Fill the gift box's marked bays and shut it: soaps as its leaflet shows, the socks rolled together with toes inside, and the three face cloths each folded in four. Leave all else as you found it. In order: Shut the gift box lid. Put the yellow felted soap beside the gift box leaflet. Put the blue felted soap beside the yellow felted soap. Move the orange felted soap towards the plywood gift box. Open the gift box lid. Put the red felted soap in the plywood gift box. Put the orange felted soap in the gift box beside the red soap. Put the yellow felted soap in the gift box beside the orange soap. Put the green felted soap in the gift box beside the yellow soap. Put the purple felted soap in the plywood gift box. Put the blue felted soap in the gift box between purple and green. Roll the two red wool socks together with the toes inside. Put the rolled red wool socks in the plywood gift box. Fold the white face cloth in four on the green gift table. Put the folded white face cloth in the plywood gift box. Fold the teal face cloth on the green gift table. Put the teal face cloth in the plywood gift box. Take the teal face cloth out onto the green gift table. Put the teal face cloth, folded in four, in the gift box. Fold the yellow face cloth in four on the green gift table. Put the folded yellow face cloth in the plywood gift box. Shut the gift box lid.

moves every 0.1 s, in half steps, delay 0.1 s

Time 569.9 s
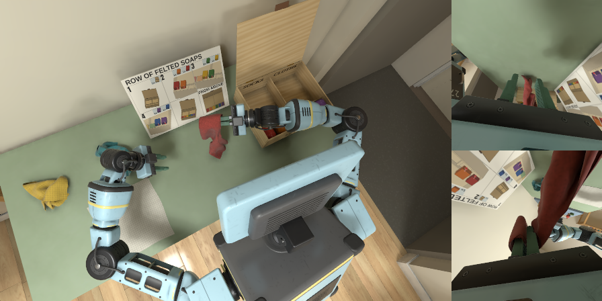C571 R508694343403523496516553417003e638685345 L466728310559579517472500596036e432704227

hold
hold
hold
hold
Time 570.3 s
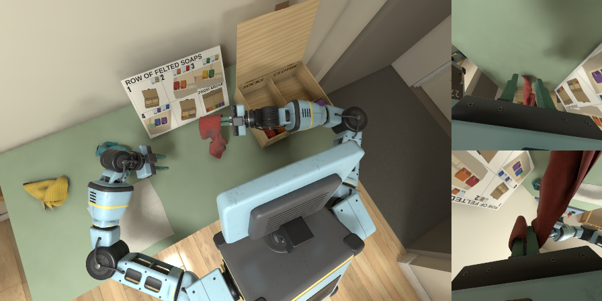C571 R508694343403522497515553416003e639685345 L466728310559579517472500596036e432704227

hold
hold
hold
hold
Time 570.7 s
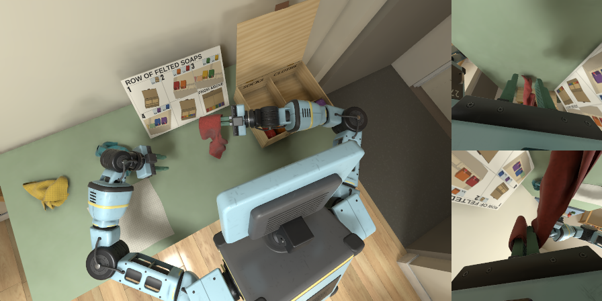C571 R508694343403522497515553416003e639685345 L466728310559579517472500596036e432704227

hold
hold
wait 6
R500498500486502502500
R498498501469506504500
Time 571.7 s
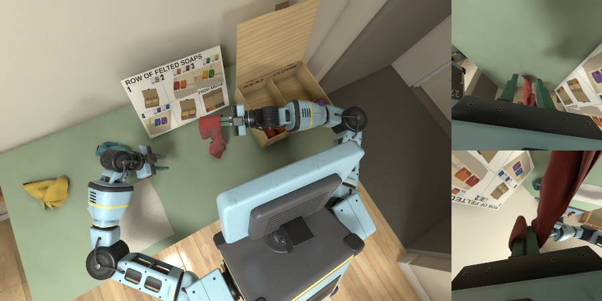C571 R508694343403522497515553416003e639685345 L466728310559579517472500596036e432704227

R497498503465506504500
R499498503467506505500
R499498503467506505500
R499498503465504504500
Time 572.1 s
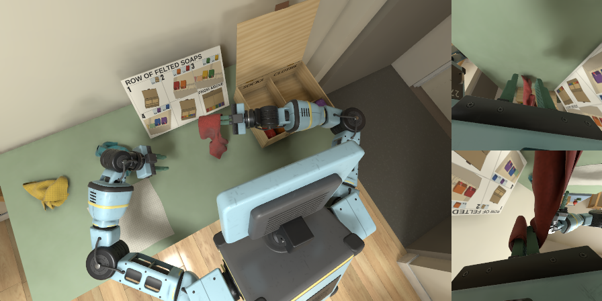C571 R507694344402518496510534407003e639688345 L466728310559579517472500596036e432704227

R499498503465504504500
R499498503467504505500
R501500502467504505500
R501498502465504504500
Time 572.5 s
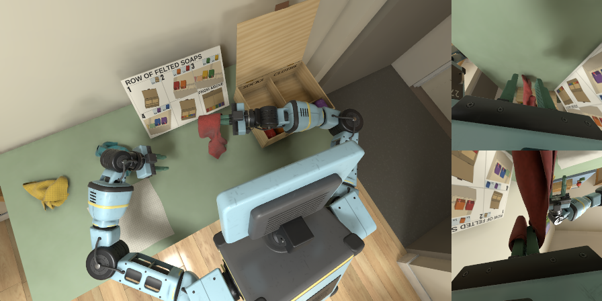C571 R507694344401513495506506400003e639691346 L466728310559579517472500596036e432704227

R501498502465504504500
R499498503463504505500
R499500503451504501500e500526500
R500500500438504496500
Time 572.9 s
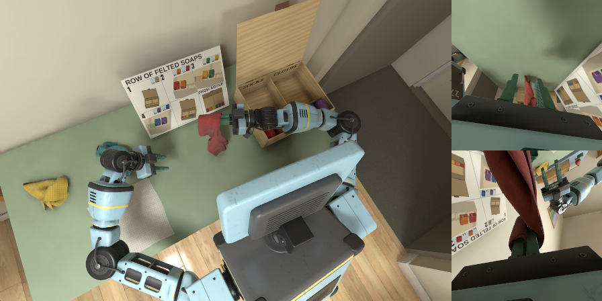C571 R507693345400507495504479402003e639695346 L466728310559579517472500596036e432704227

R500500500430506495500
R500500500428506493500
R500500500428506493500
R500500500429506495500
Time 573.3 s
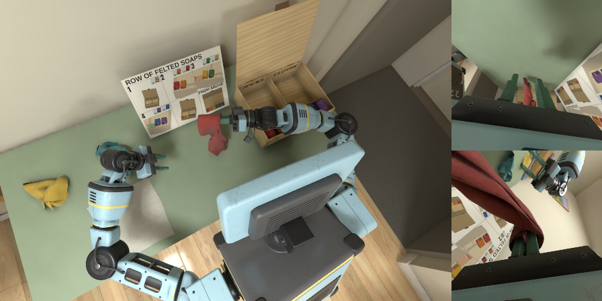C571 R507693345400507494499433425003e639699346 L466728310559579517472500596036e432704227

R499500498429506495500
R500500500429506495500e500504500
R500500500429506495500
R500500500428506493500
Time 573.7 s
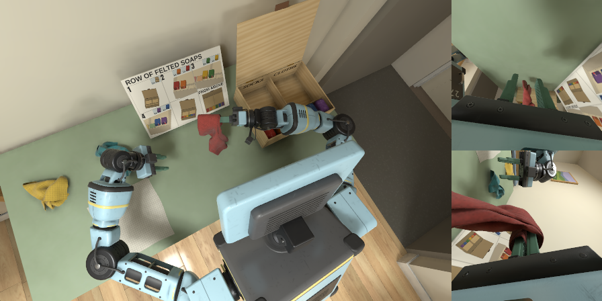C571 R507693345400507494495404471003e638702345 L466728310559579517472500596036e432704227

R500500500428506493500
R500500500429506495500e497508499
R500500500429506495500
R500500500428506493500
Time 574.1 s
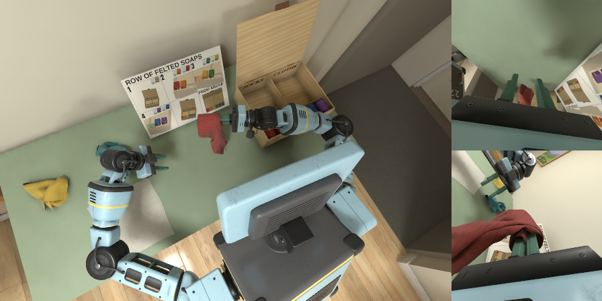C571 R507693345400507495492404526003e638704345 L466728310559579517472500596036e432704227

R500500500428506493500
R500500500433506496500e500504500
R500500500460502497500
R500498500487500499500
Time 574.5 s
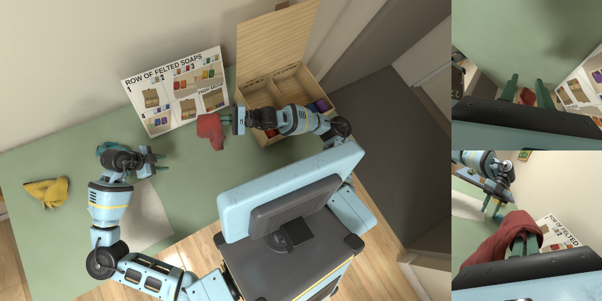C571 R507693345400507495491427568003e638706345 L466728310559579517472500596036e432704227

hold
hold
hold
hold
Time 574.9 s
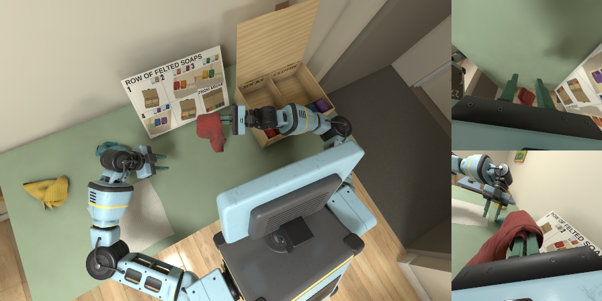C571 R507693345400507494491435576003e638706345 L466728310559579517472500596036e432704227

hold
hold
hold
hold
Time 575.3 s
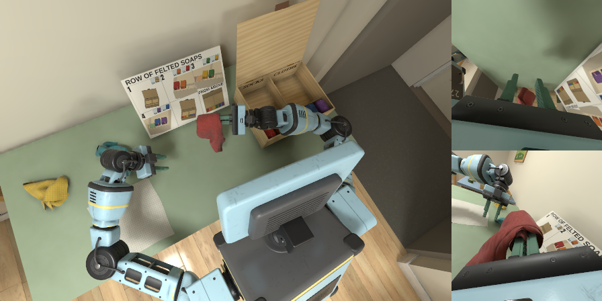C571 R507693345400507494491435576003e638706345 L466728310559579517472500596036e432704227

hold
hold
hold
hold
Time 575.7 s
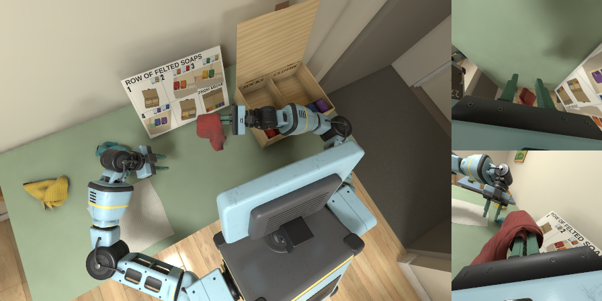C571 R507693345400507494491435576003e638706345 L466728310559579517472500596036e432704227

hold
hold
hold
hold
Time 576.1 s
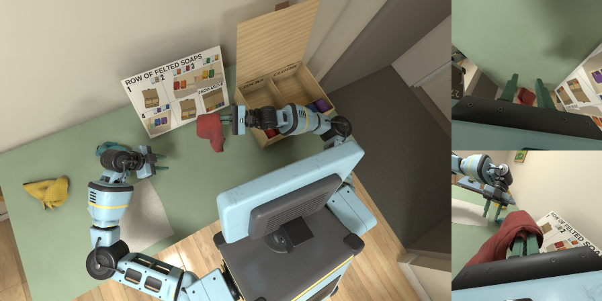C571 R507693345400507494491435576003e638706345 L466728310559579517472500596036e432704227

hold
hold
hold
hold
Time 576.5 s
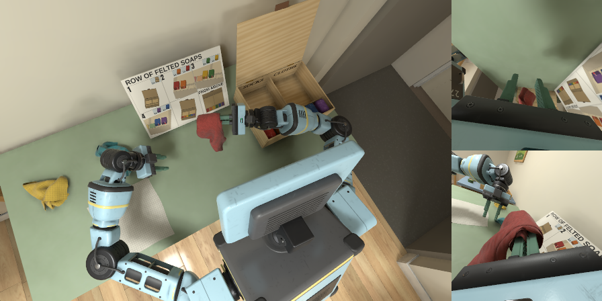C571 R507693345400507494491435576003e638706345 L466728310559579517472500596036e432704227

hold
hold
hold
hold
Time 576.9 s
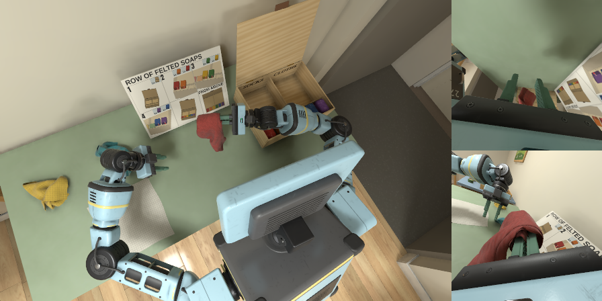C571 R507693345400507494491435576003e638706345 L466728310559579517472500596036e432704227

hold
hold
hold
hold
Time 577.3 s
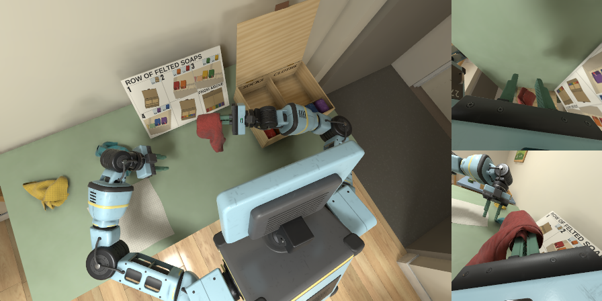C571 R507693345400507494491435576003e638706345 L466728310559579517472500596036e432704227

hold
hold
hold
hold
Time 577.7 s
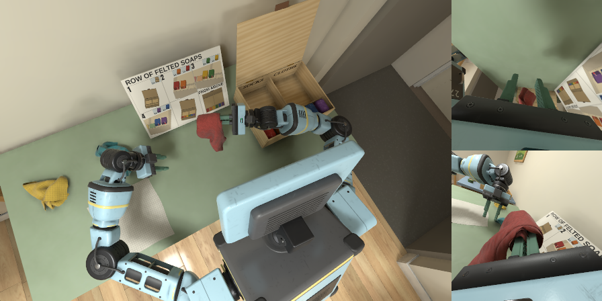C571 R507693345400507494491435576003e638706345 L466728310559579517472500596036e432704227

hold
hold
hold
hold
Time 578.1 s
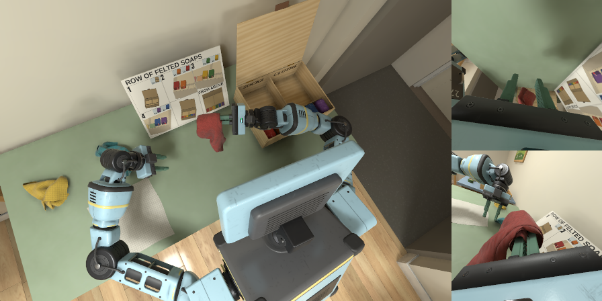C571 R507693345400507494491435576003e638706345 L466728310559579517472500596036e432704227

hold
R500502500
R504510498496502495500
R506520498492502490500
R507528497488502488500
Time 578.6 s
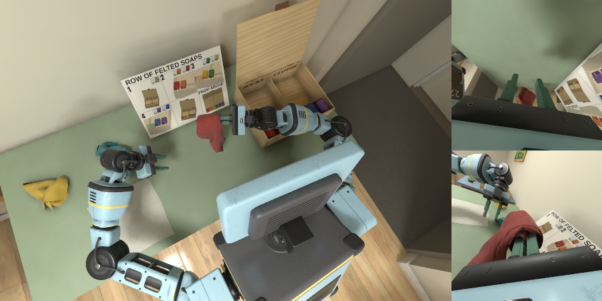C571 R508694345400508495491436577003e638706345 L466728310559579517472500596036e432704227

R508534494487502486500
R510536494487502484500
R509534496487502484500
R507528497490502487500
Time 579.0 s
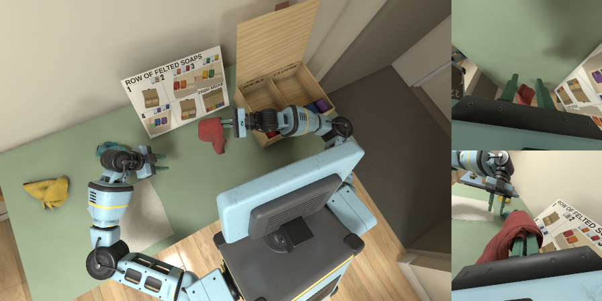C571 R509701344402518495486445582003e639707345 L466728310559579517472500596036e432704227

R505520496492502492500
hold
R500502500499500498500
hold
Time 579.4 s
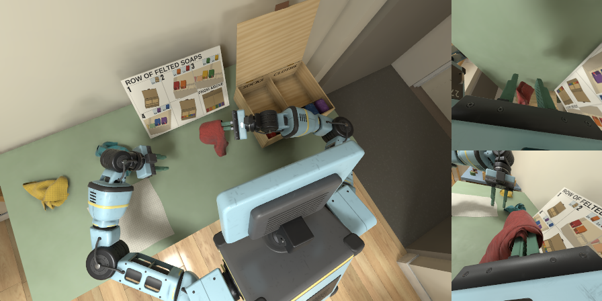C571 R510706343403524495484451586003e640707345 L466728310559579517472500596036e432704227

R500500500
hold
hold
hold
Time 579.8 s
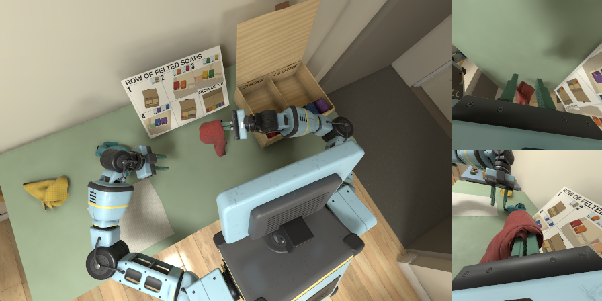C571 R511706343403524495483451586003e640707345 L466728310559579517472500596036e432704227

hold
hold
Re503486501
Re503464503
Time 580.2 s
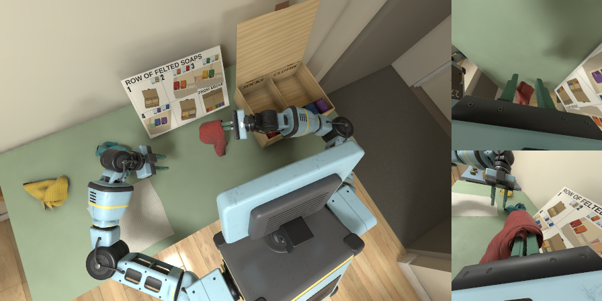C571 R511706343403524495483451586003e640707345 L466728310559579517472500596036e432704227

Re508452503
Re505452502
Re504452500
Re502450499
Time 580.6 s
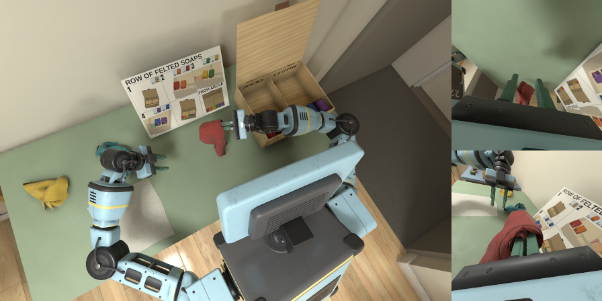C571 R510706343403524495483451586003e641698345 L466728310559579517472500596036e432704227

Re499448498
R500502500e499450498
R501498502e496450495 Le500502500
Re495452493 Le500502500
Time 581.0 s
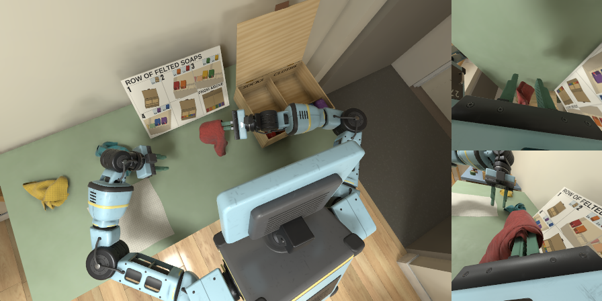C571 R510706343403524495483451586003e641687345 L466728310559579517472500596036e432704227

Re494456492
Re493466494
hold
hold
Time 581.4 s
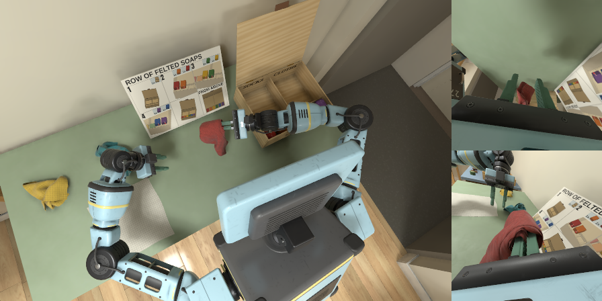C571 R510706343403524495483451586003e639677344 L466728310559579517472500596036e432704227

hold
hold
R500500500
hold
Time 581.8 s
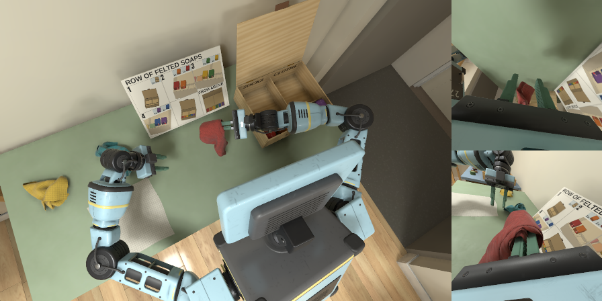C571 R510706343403524495483451586003e639677344 L466728310559579517472500596036e432704227

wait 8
R499494498499500503500
R497490497493500505500
R499494498471506503500
R500498500447512498500e501500497
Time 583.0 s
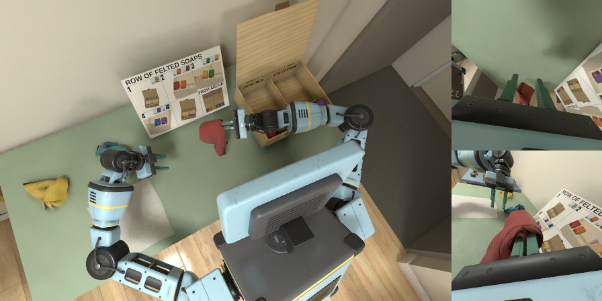C571 R510704343403522494484453587003e639678344 L466728310559579517472500596036e432704227

R500498500437514494500
R499498498435514495500
R500502500433516496500
R499500498435516495500
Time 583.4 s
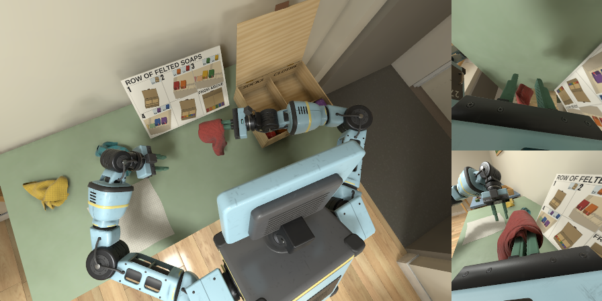C571 R510704343403521494493495600003e640679344 L466728310559579517472500596036e432704227

R499500498435514495500
R500500500432514494500
R501500502434516493500
R500498500435516495500
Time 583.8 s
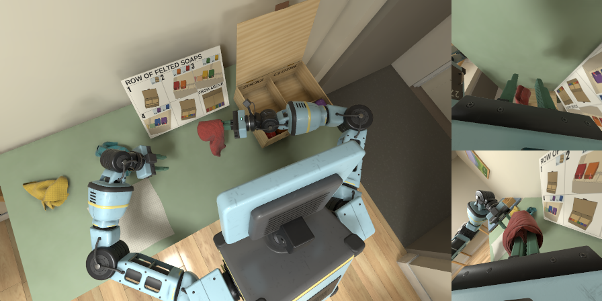C571 R510704343403522494504545589003e639678344 L466728310559579517472500596036e432704227

R499498498435516495500
R500500500435514495500
R500500500433514496500
R500500500433516496500
